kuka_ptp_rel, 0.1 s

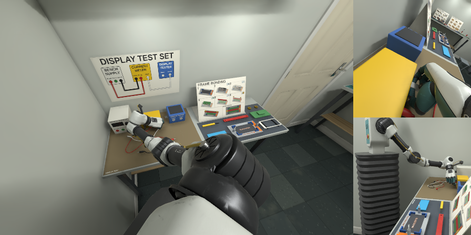R joints 34 11 47 -31 -95 129, 479 -460 21, 14 -18 -97, -65 -75 5, 2, tips 17 35 105, 18 59 108, 6 45 63, -10 43 56, -22 42 51. Torso joints 455. Base. Head -55 46. Camera 38 -70 706, 40 -57 -72, -82 -57 0

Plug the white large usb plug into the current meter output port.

PTP_REL {A1 0.11, A2 0.04, A3 -0.17, A4 0.01, A5 0.08, A6 0.00}
GRIP(0.0)
